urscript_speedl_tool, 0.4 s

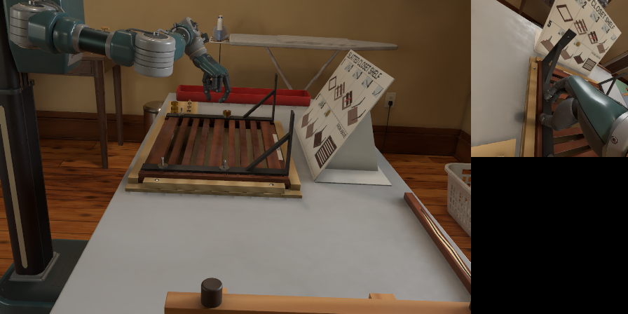R -47 369 1407, 0 100 0, 92 0 -40, 31, tips 15 24 125, 24 69 125, 6 70 125, -10 40 66, -21 39 60. Base. Camera 464, 2 38 93, 100 -5 0

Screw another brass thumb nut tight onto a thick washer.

speedl(in_tool([0.065, -0.247, 0.047, 0.00, -0.02, -0.57]), a=5)
rq_move(172)
set_thumb([0.000, 0.000, 0.000])
set_index([0.000, 0.000, 0.000])
set_middle([0.000, 0.000, 0.000])
set_ring([0.000, 0.000, 0.000])
set_little([0.000, 0.000, 0.000])
set_base([0.000, 0.000, 0.000])
